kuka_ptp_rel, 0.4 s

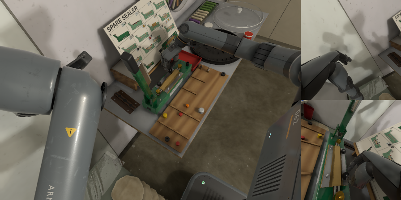R joints 21 50 -10 75 86 -71 -60, 586 -398 941, 3 5 -100, 56 82 6, 3, tips 15 34 122, 25 63 125, 6 44 75, -13 40 67. L joints 65 63 -35 118 65 -97 58, 583 168 1312, 0 0 -100, -100 0 0, 96, tips 17 13 122, 29 -106 123, 6 -107 125, -18 -107 121. Torso joints 782. Base. Camera 265 214 1660, 34 -44 -83, -85 -53 -7

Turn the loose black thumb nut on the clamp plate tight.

R: PTP_REL {A1 -0.43, A2 0.14, A3 0.13, A4 0.69, A5 -0.04, A6 0.11, A7 0.28}
R: GRIP(29.9)
R: SET_thumb({thumb_x 1.7, thumb_y -12.6, thumb_z -0.5})
R: SET_index({index_x 1.1, index_y 6.8, index_z -0.1})
L: PTP_REL {A1 -0.20, A2 0.24, A3 0.26, A4 0.36, A5 0.13, A6 -0.02, A7 0.11}
